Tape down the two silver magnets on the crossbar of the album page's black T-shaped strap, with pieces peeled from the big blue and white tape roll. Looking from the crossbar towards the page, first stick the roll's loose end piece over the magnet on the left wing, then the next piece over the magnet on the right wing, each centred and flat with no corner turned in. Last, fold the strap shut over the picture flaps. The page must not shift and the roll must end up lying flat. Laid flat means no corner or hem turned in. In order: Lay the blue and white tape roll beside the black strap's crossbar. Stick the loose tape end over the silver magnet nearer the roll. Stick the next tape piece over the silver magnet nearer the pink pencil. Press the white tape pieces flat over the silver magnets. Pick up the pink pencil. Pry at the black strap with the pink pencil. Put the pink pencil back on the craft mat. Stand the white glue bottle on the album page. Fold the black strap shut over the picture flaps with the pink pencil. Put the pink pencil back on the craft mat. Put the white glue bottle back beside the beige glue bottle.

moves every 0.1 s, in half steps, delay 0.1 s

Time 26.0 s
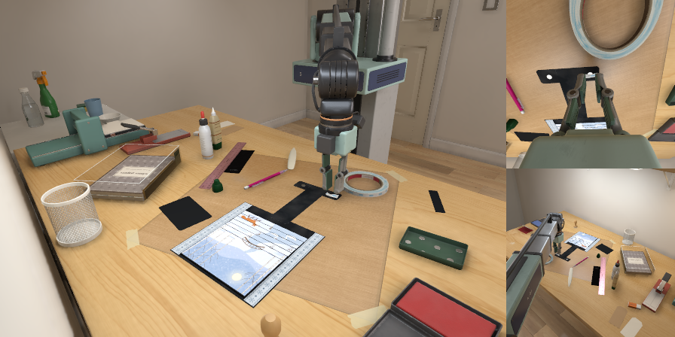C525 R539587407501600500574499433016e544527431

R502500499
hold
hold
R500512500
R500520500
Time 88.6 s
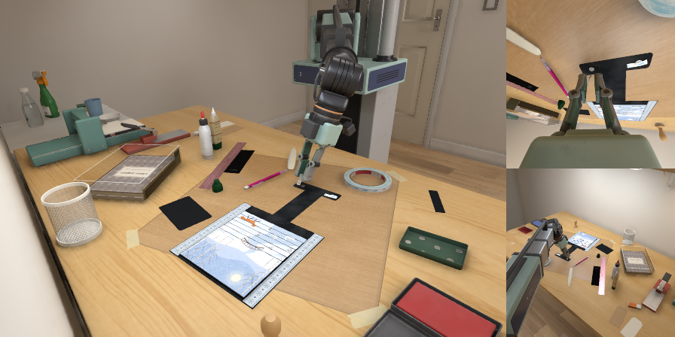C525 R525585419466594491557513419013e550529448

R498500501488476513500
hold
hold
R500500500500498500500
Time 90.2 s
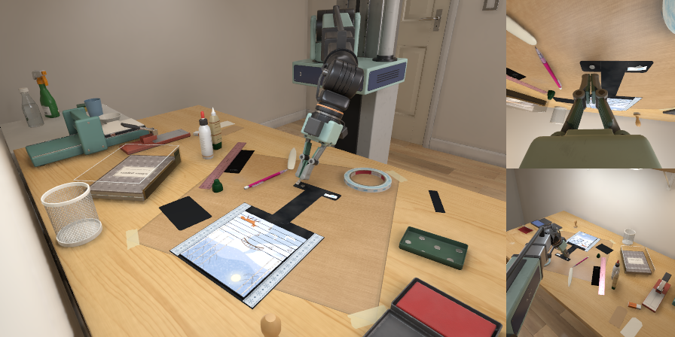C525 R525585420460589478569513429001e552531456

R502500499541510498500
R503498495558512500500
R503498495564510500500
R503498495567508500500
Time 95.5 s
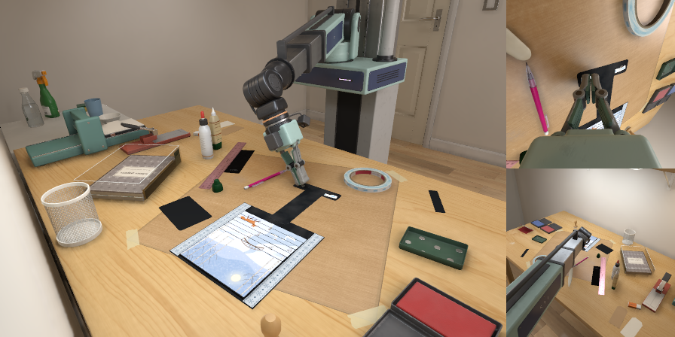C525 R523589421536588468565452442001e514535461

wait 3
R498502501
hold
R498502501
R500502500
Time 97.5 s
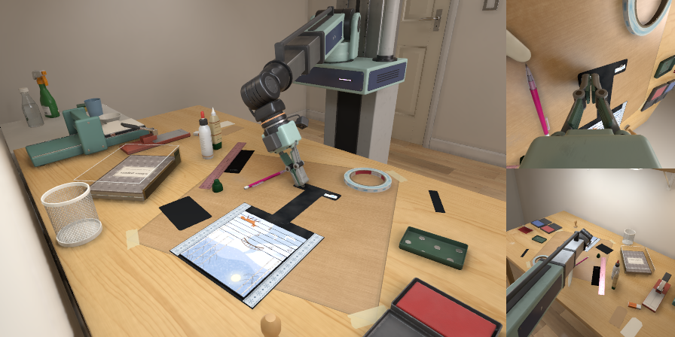C525 R523590421537587467564450442001e513537462

hold
hold
hold
R500502500
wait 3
R500502500501498502500
R502500499505498506500
R502498499511498512500
R503498497518500521500
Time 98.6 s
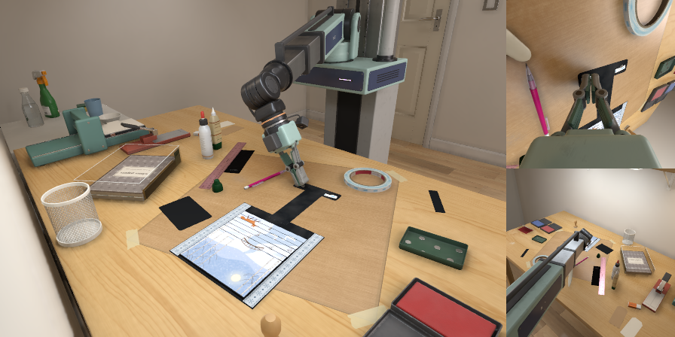C525 R523590421537587468565451442001e513536461

R505498496525500529500
R505498496530500535500
R506498495532500536500
R505498496533500538500
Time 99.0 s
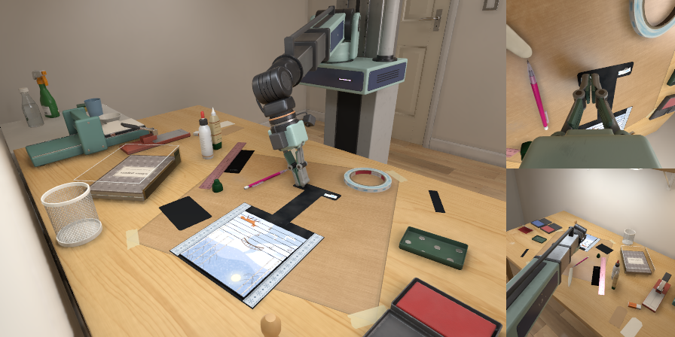C525 R524590420524595479571468437001e520532455

R505498496532500536500
R505498496532500536500
R505498496528500532500
R505500496520500523500
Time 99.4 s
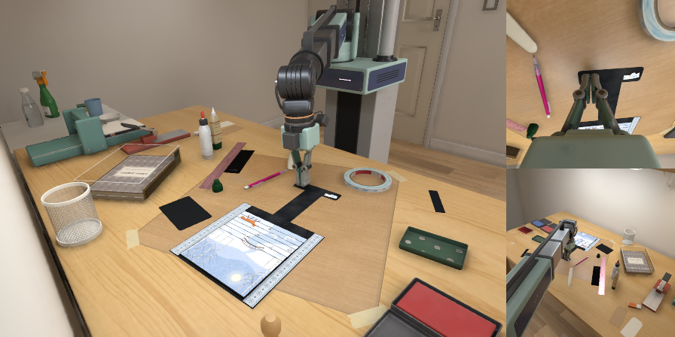C525 R525589420503600497575495434001e530530445

R503500497
hold
R500500500501500502500
hold
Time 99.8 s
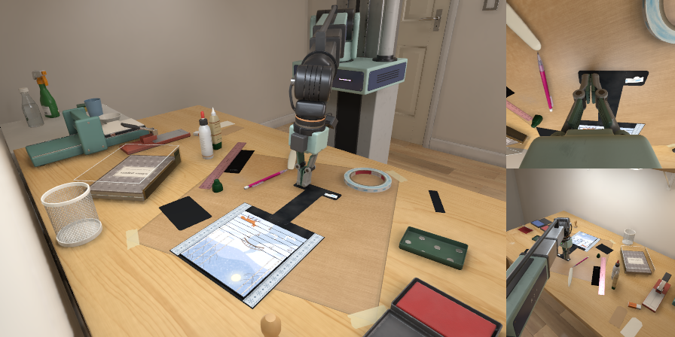C525 R525589419494600506575508434001e535530440

hold
R500502500499500498500
R498504501497500497500
hold
hold
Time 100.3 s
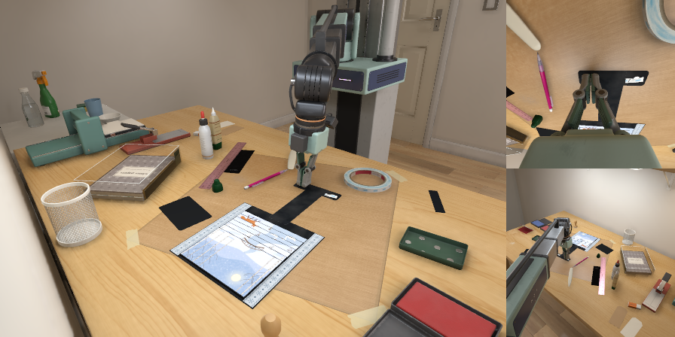C525 R525590419494600505575508434001e535530440

R500500500
hold
hold
hold
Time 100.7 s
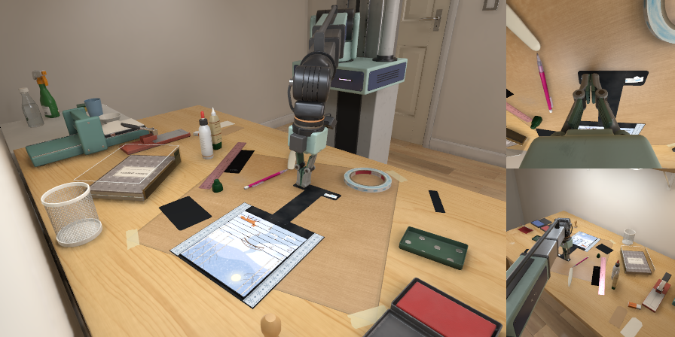C525 R525590420495600505575507434001e535530441

R500500500500500500511
hold
hold
hold
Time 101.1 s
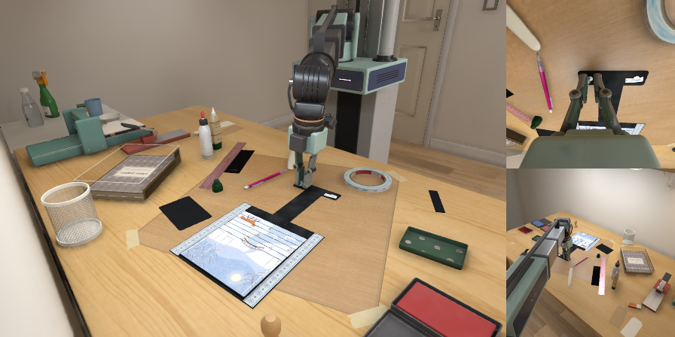C525 R525590420495600505575507434012e535530441

hold
hold
R503500497
R505500496
R506500495
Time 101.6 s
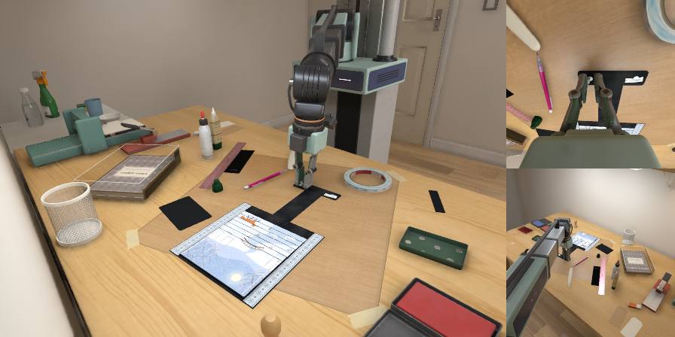C525 R525590419495600505575507434012e535530441

R506500495
R506500495
R506500495
R505500496
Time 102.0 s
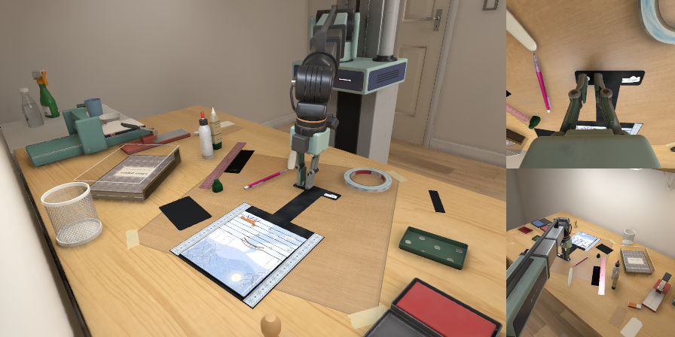C525 R526590418495600505575507434012e536530440

hold
hold
hold
R500500500511500512500
R502500499518500521500
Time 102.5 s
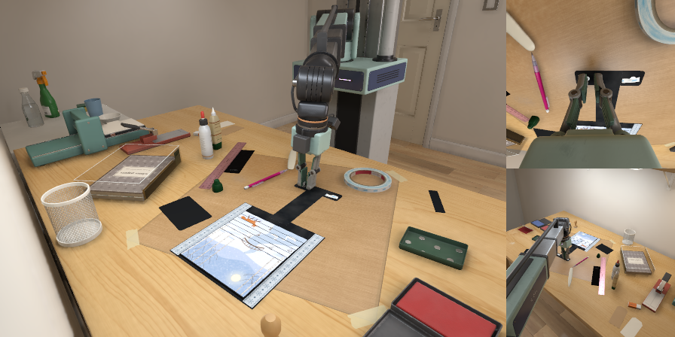C525 R526590418494600505575507434012e536530439

R502500499518500521500
hold
hold
hold
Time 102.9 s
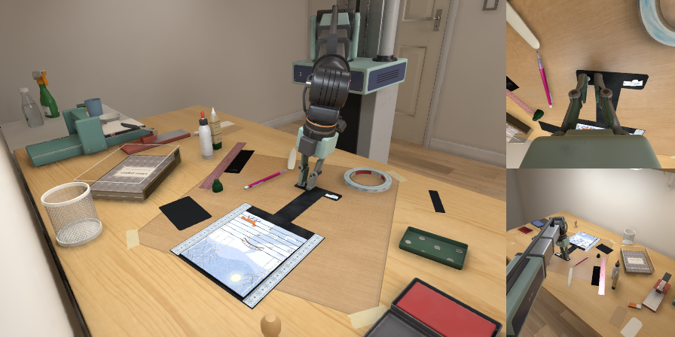C525 R527590418485598513573520435012e541531434

hold
hold
hold
R500502500
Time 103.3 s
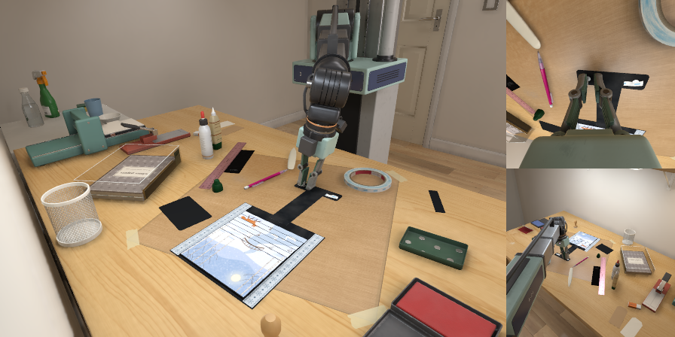C525 R527590418484598514573521435012e541531434

hold
R500504500
hold
R500500500
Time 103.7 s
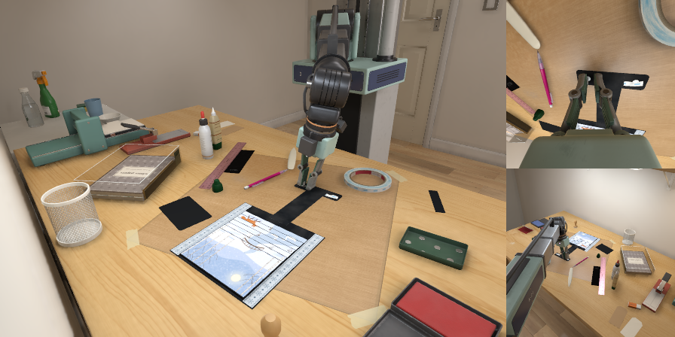C525 R527590418484598514573521435012e541531434

hold
hold
hold
hold
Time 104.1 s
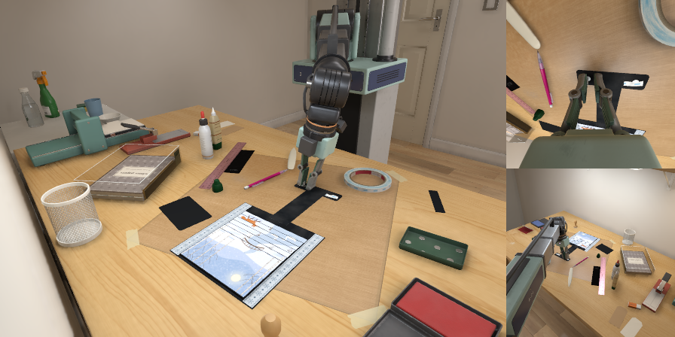C525 R527590418484598514573521435012e541531434

hold
hold
R500502500
R500502500501500502500
R500502500505500506500
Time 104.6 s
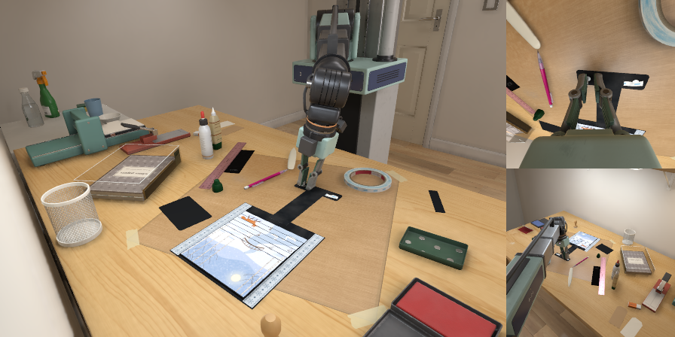C525 R527590418484598514573521435012e541531434

R502502499511500512500
R502500499516500515500
R502500499516500518500
R502500499516500518500
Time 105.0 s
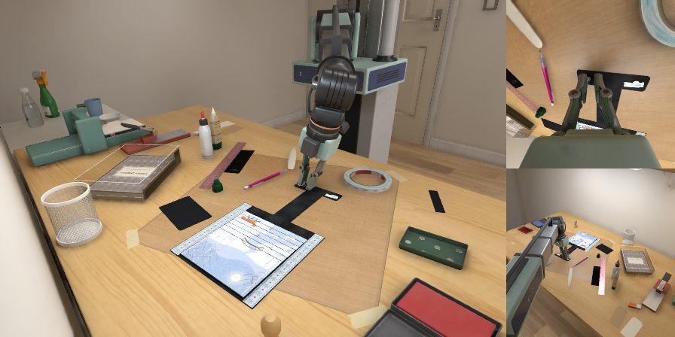C525 R527590418479596518572527436012e544532432

R502500499516500518500
R502500499516500518500
R500502497516500518500
R502502499512500514500
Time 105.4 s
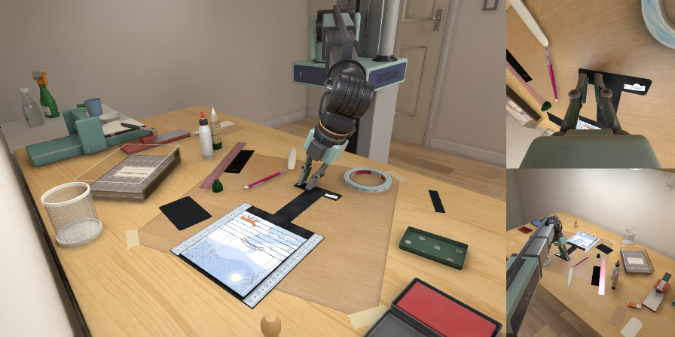C525 R527589418470592527569540439012e549534427

hold
hold
hold
R500500500499500498500
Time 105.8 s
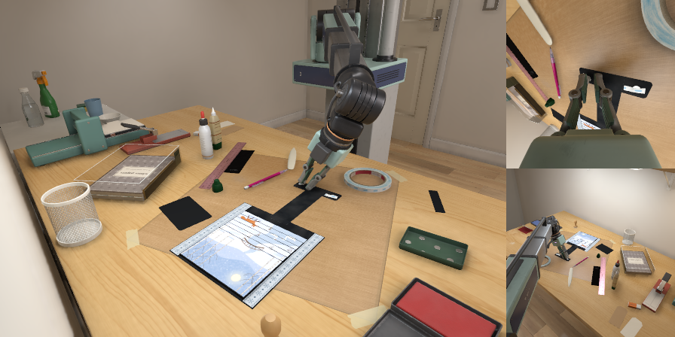C525 R527589417465588531566547442012e551536424

R499498498496500495500
R497498500487500485500
R496498501479500476500
R495500504472500468500
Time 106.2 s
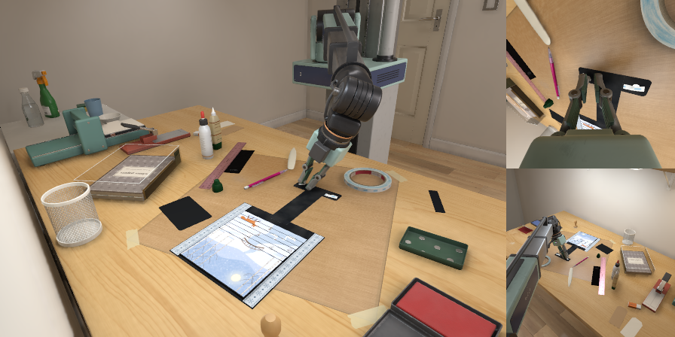C525 R527589417469591528568542440012e550535425

R495500504468500464500
R495500504467500462500
R495500504467500462500
R495498504468500464500
